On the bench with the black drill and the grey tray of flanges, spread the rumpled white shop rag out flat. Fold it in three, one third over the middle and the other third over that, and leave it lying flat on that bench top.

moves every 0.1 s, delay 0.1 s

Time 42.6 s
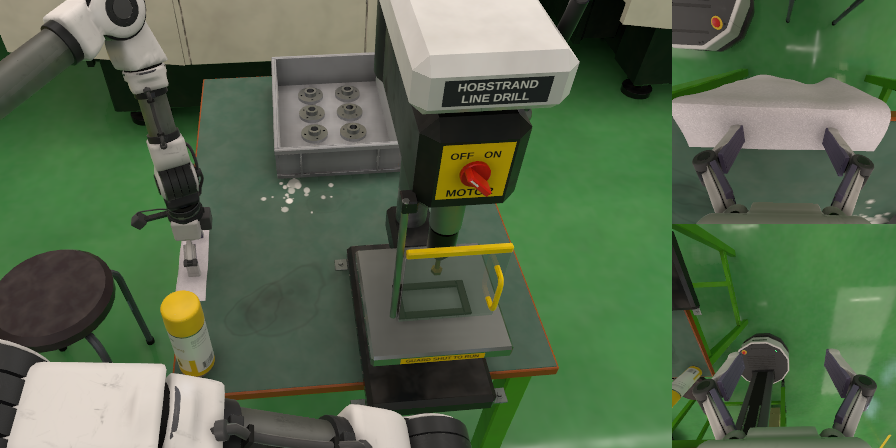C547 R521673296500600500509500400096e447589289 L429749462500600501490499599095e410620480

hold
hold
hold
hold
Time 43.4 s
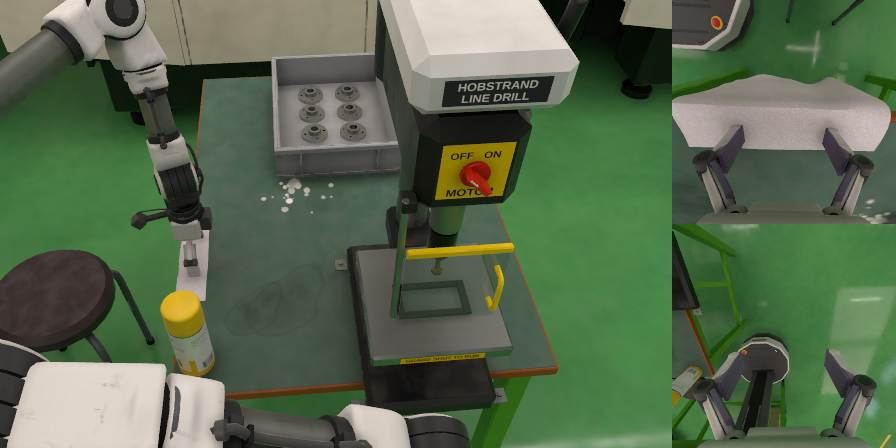C547 R521673296500600500509500400096e447589289 L429749462500600501490499599095e410620480

hold
L502501500
L509501501
L518501502
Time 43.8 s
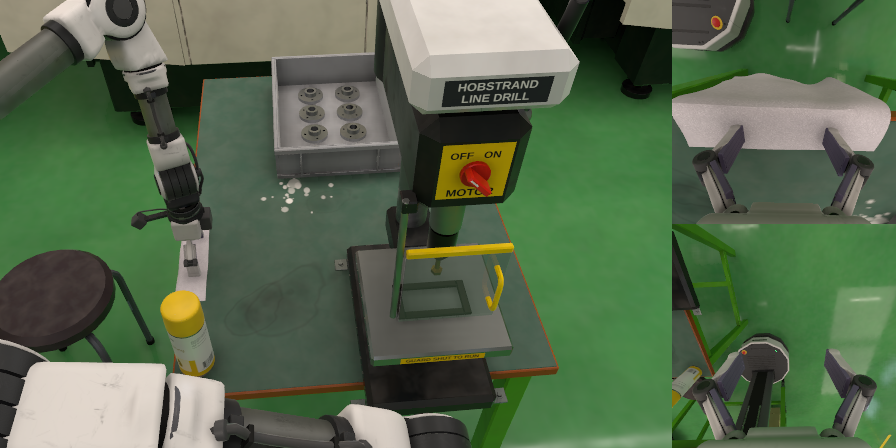C547 R521673296500600500509500400096e447589289 L429749462500600501490500599095e410620480

L527501502
L534501502
L537501503500501500500
L537501503
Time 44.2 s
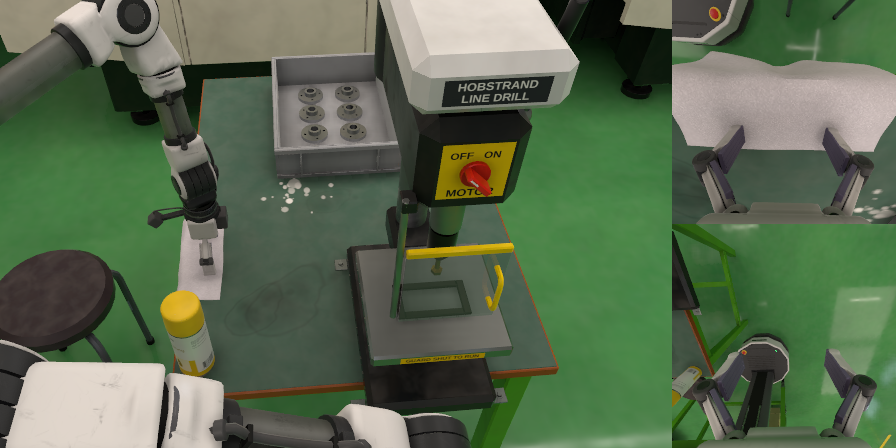C547 R521673296500600500509500400096e447589289 L438749463500600501490499599095e418619473

L537501503
L537501503
L537501502500501499500
L536501502
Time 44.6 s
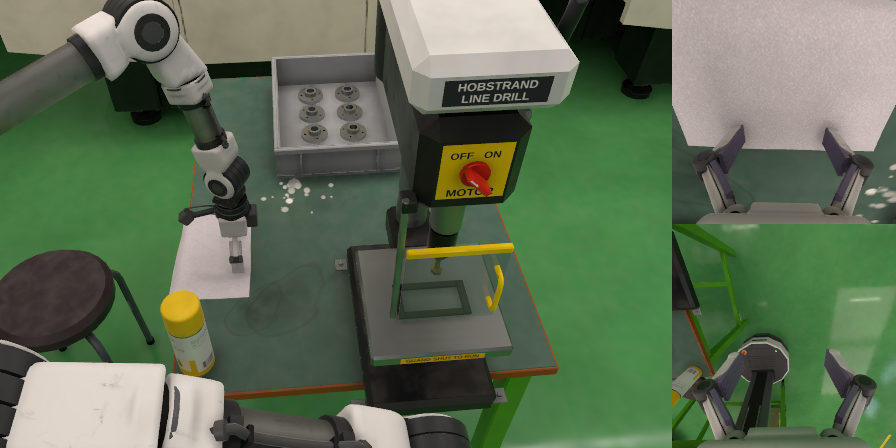C547 R521673296500600500509500400096e447589289 L453749464499600500490499600095e427620464

L536501502
L536501503
L537501503501501499500
L532501502
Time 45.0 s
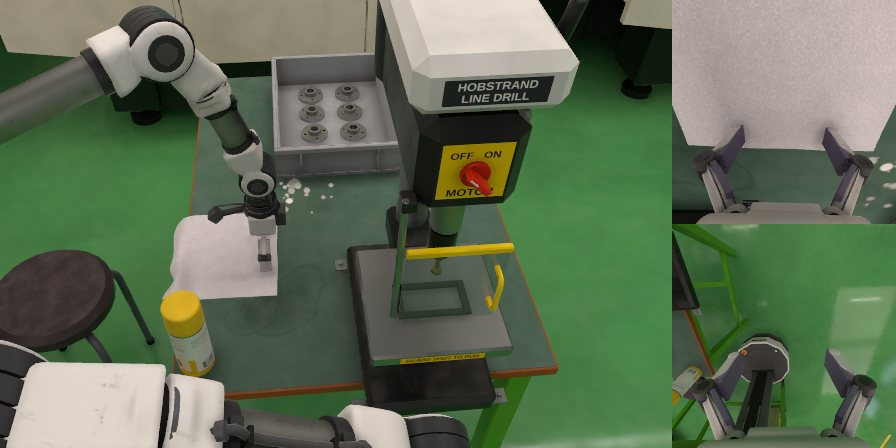C547 R521673296500600500509500400096e447589289 L469749466499600500491500600095e435625455

L525501501
L515501501500500499500
L507501500
hold
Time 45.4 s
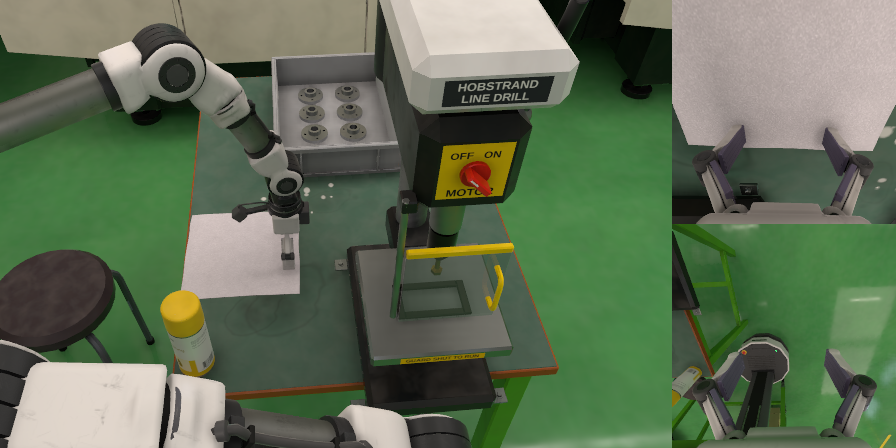C547 R521673296500600500509500400096e447589289 L478749466500600500492499600094e438628452

hold
hold
L497490499500501500500
L493482499501504499500
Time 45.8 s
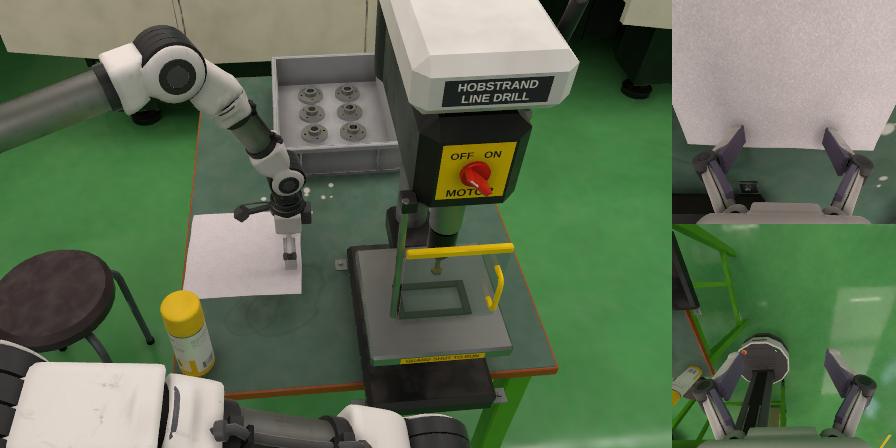C547 R521673296500600500509500400096e447589289 L478749466500600501492499600094e438628452

L481482498502514498500
L469490497504524497500
L463495496504530497500
L462497496504531497500
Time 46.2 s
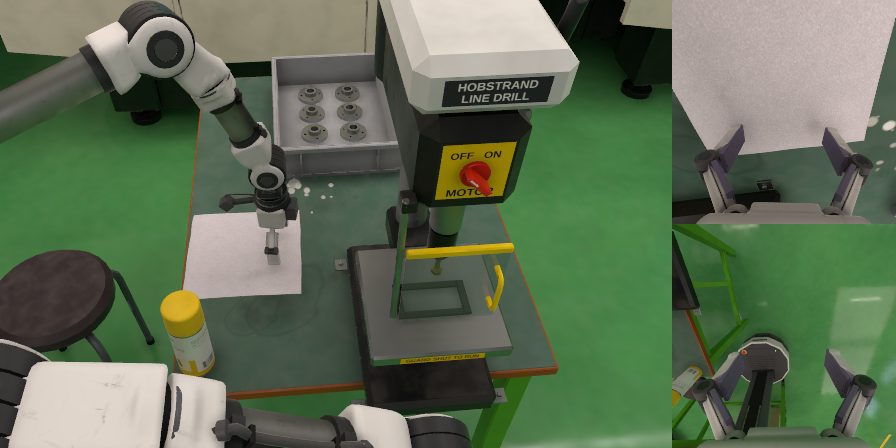C547 R521673296500600500509500400096e447589289 L470744466503600504514496599094e434620455

L464498496504530498500
L464499495504529498500
L465498495504528498500
L462498495504530497500
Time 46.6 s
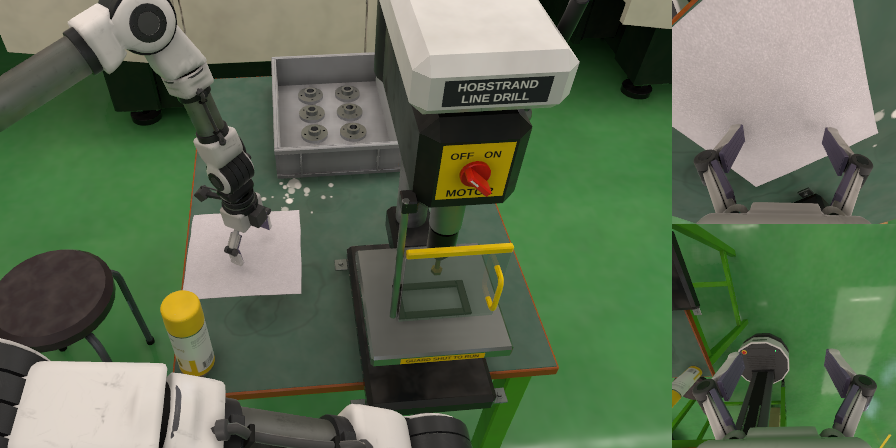C547 R521673296500600500509500400096e447589289 L457744465509599506551490585094e426615463

L458498495504534496500
L456499494504536496500
L456499494505537496500
L460499495505534496500
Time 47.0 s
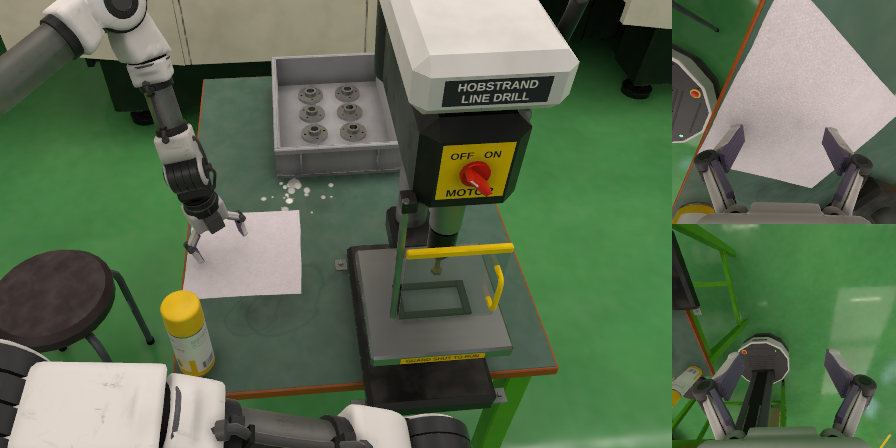C547 R521673296500600500509500400096e447589289 L441743463517598505583483554094e412615477

L465498496504531497500
L471498496504525498500
L477498497503519498500
L485499498502511499500
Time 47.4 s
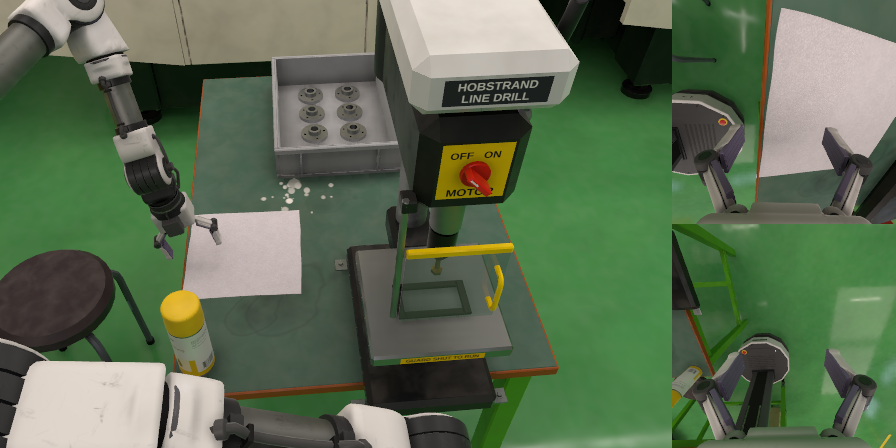C547 R521673296500600500509500400096e447589289 L428743461523597503596477516094e389623492

L493499499501505500500
hold
hold
hold
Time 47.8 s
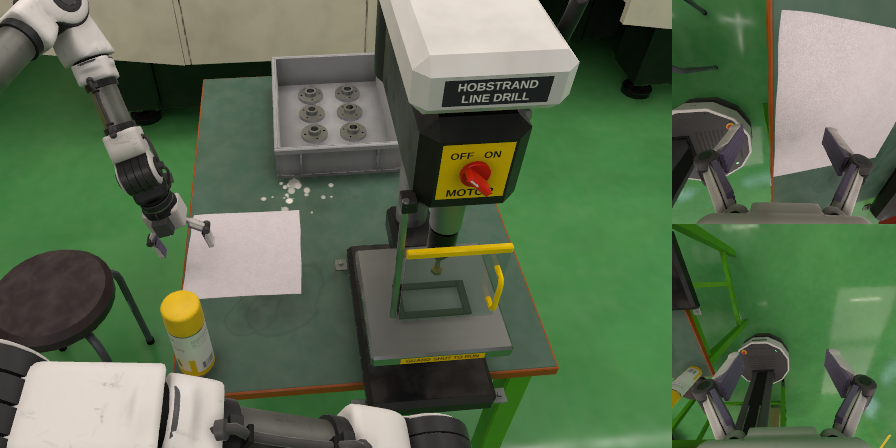C547 R521673296500600500509500400096e447589289 L425743461523597503597477509094e381627495

hold
hold
L498498500
hold
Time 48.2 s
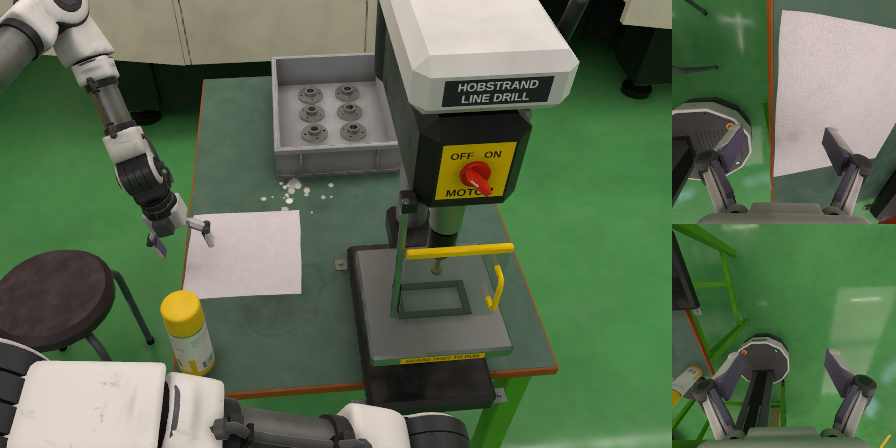C547 R521673296500600500509500400096e447589289 L425743461523597503597477509094e381627495

hold
L499499500500500499462
L498504502500500497500
L497510503500500496500
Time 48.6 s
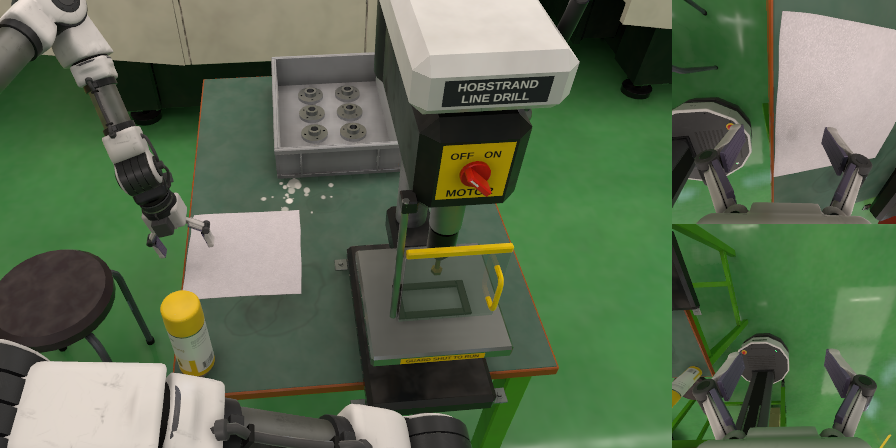C547 R521673296500600500509500400096e447589289 L425743461524597503597476509087e379628495

L497512502500500496500
L498511501
L499507499
L498504499
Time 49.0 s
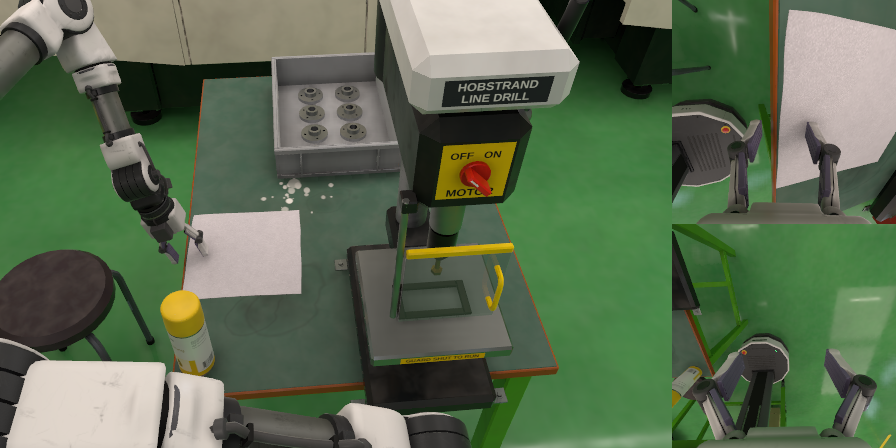C547 R521673296500600500509500400096e447589289 L425748462528596502595472509056e382630495

L495501498
L492500499
L490500499
L490500500
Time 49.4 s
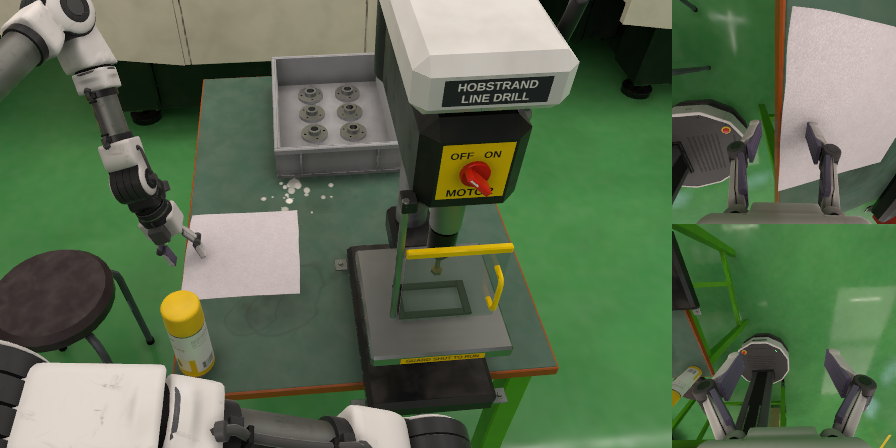C547 R521673296500600500509500400096e447589289 L423749462529596503595471509056e382631495

hold
L496500500
hold
hold
L498499500500500501460
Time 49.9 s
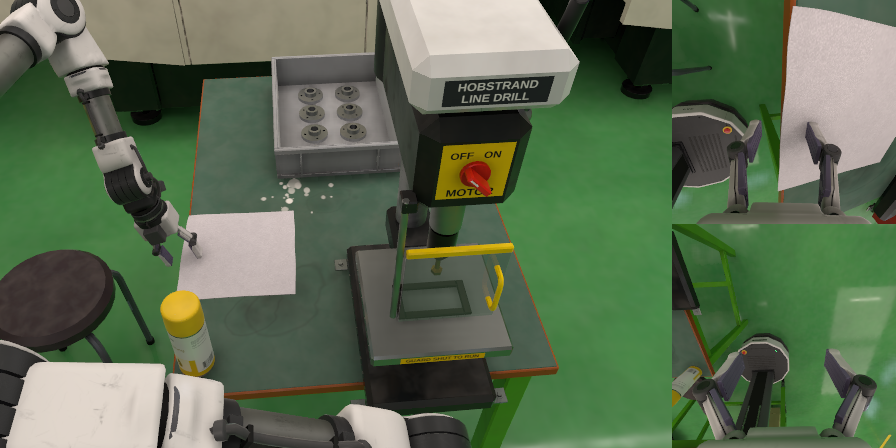C547 R521673296500600500509500400096e447589289 L421749462529596503595471509057e377633496

L498499500500500501460
L498499500500500501460
L496502500499500502460
L495505502499499503490
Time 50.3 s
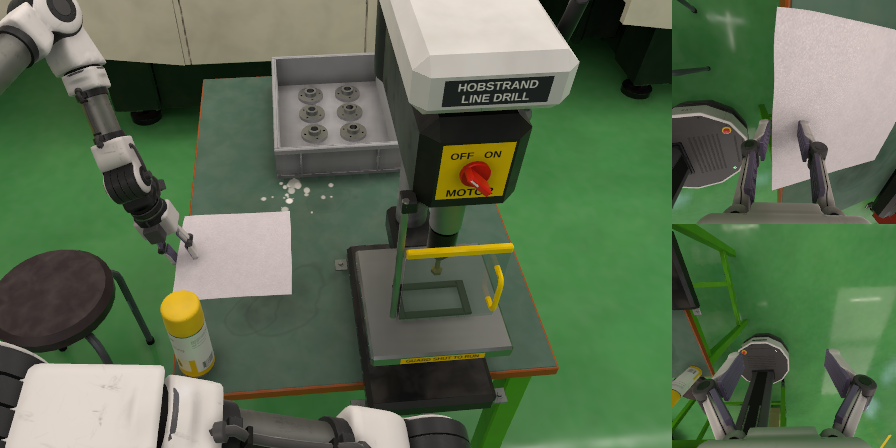C547 R521673295500600500509500400096e447589289 L422747461530595503595470508024e375633497

L495504504499500502495
L497503504499500502493
L497502503500500502493
hold
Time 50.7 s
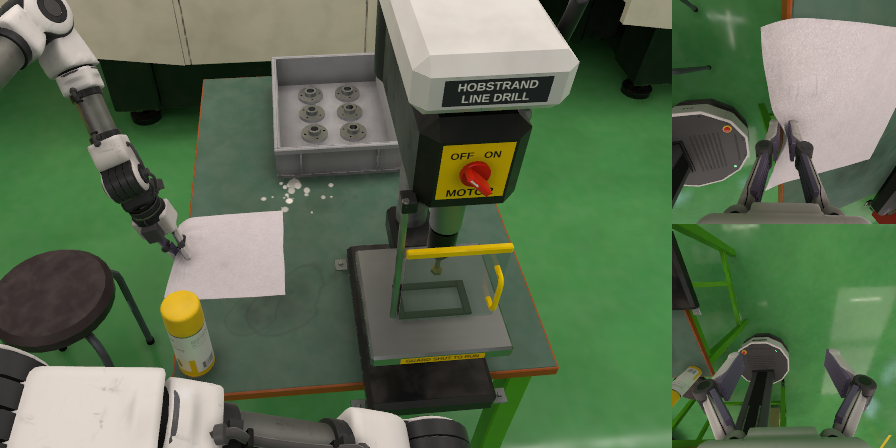C547 R521673296500600500509500400096e447589289 L421746461529596502595471509007e372634498

hold
hold
R499499500
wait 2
L498499502
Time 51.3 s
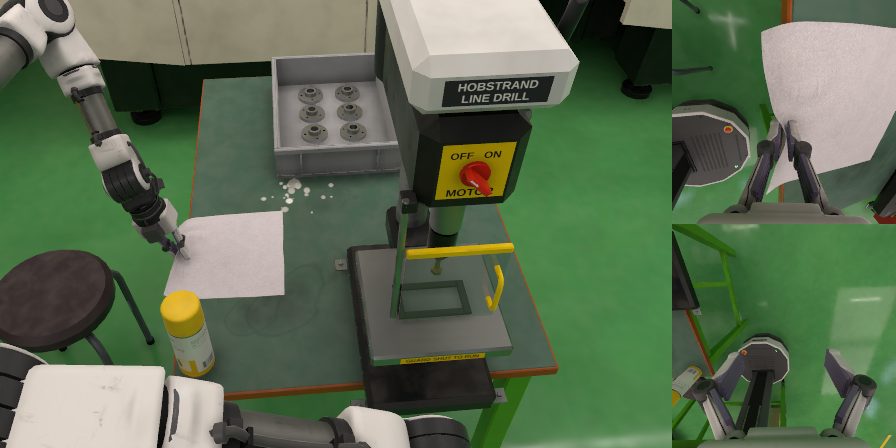C547 R521673296500600500509500400096e447589289 L421746461529596503595471508007e372634498

L497499502
hold
L497499501
hold
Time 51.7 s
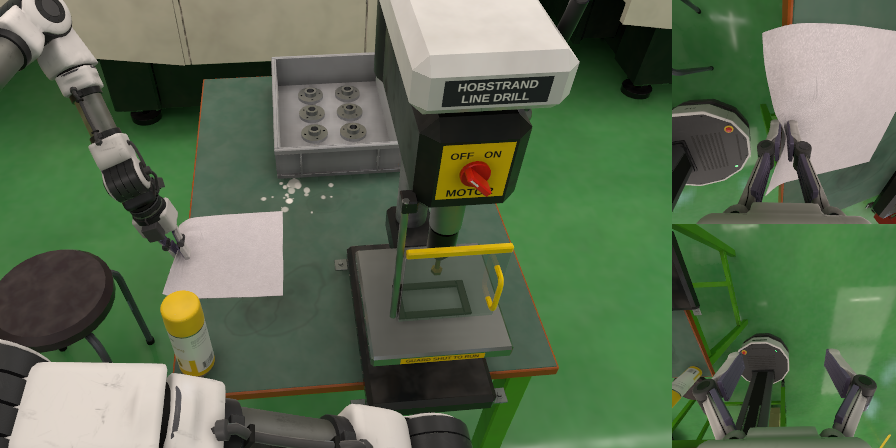C547 R521673296500600500509500400096e447589289 L421746462528596503596472509007e370635498

hold
hold
L499494501499499503500
L499490501499499505500
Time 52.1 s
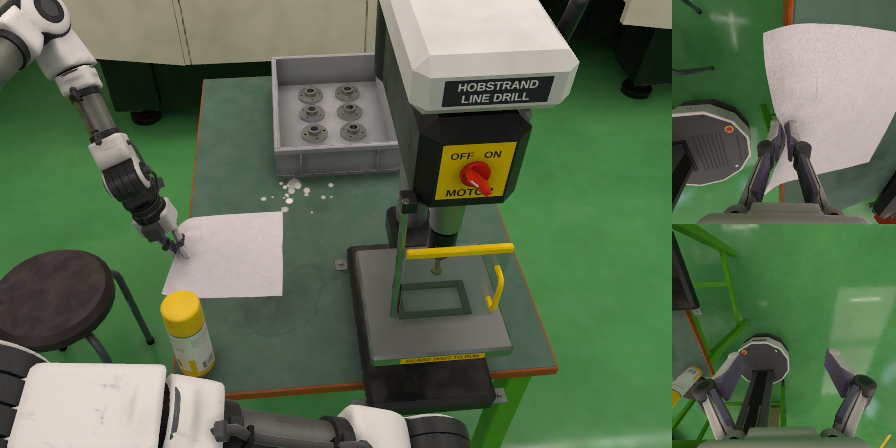C547 R521673296500600500509500400096e447589289 L421746462528596503596472509007e369635498

L499491500499500504495
hold
hold
hold
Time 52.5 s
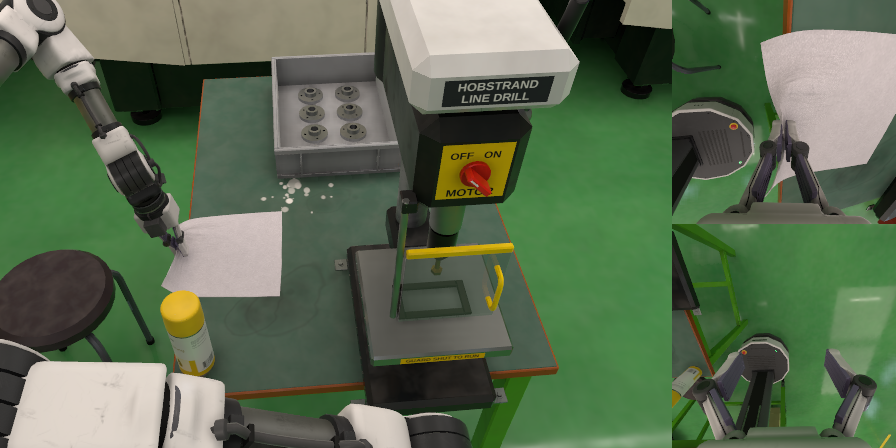C547 R521673296500600500509500400096e447589289 L421744462523597502597477510002e367636498

hold
hold
hold
hold
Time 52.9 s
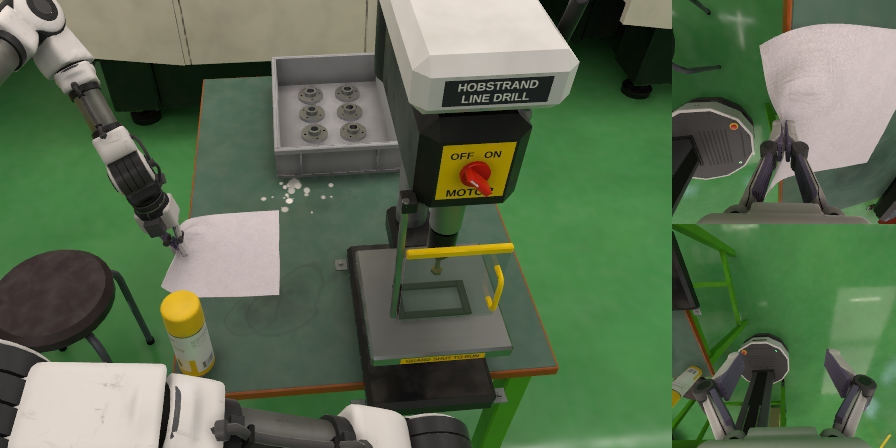C547 R521673296500600500509500400096e447589289 L421744462523597502597477510002e367636498

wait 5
L499497499500500500540
L498497499500500501540
L498500499500500507540
L497503498500500512540
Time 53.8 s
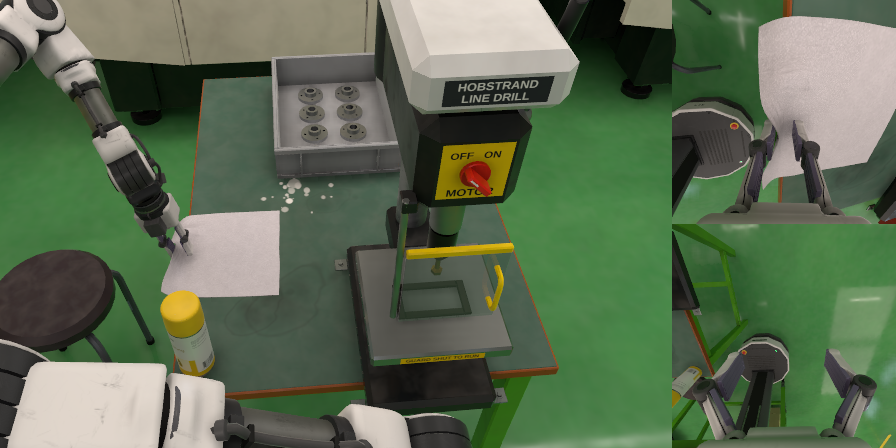C547 R521673296500600500509500400096e447589289 L421744462522598501597478510035e367635498

L497506497500500516535
L497507497499500515500
L497507498499500511500
L497506499499500506500
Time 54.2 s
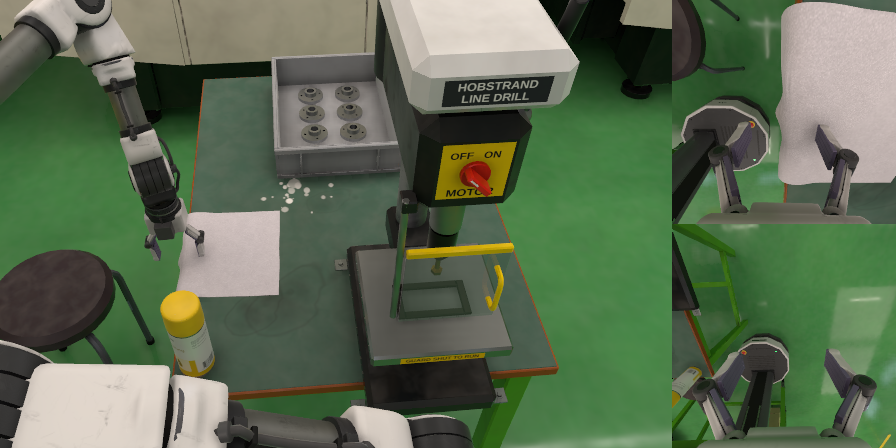C547 R521673296500600500509500400096e447589289 L420747461503600501599497510080e392623490

L497504500
L499501500
L504500500
L510500501
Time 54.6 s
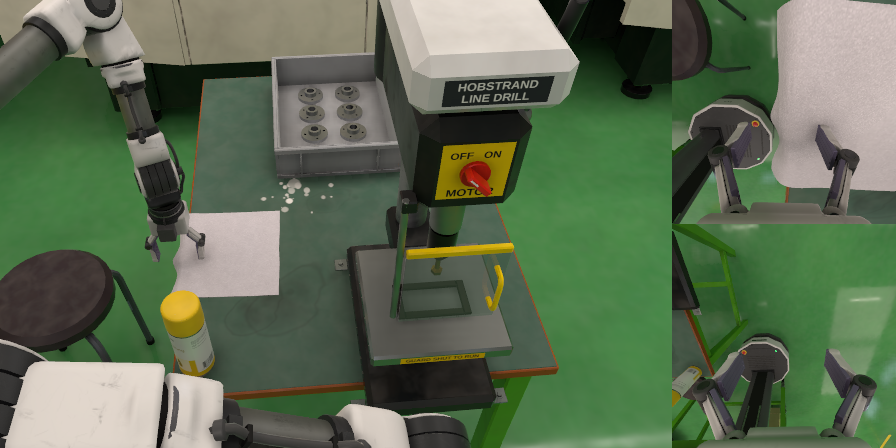C547 R521673296500600500509500400096e447589289 L420748461500600500600500510080e398622488

L516500501
L518500501
L517500501
L514499501
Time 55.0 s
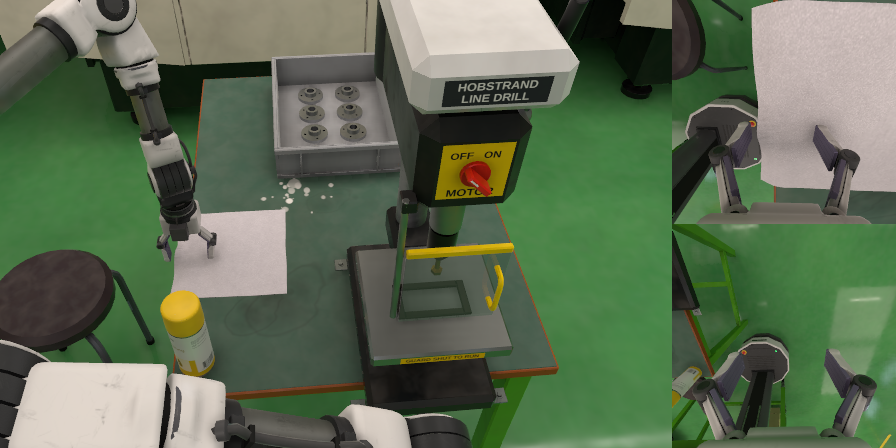C547 R521673296500600500509500400096e447589289 L426748462500600500600500510079e405620483

L509495500
L501489501500500499500
L490485504501500492500
L482483507502500485500
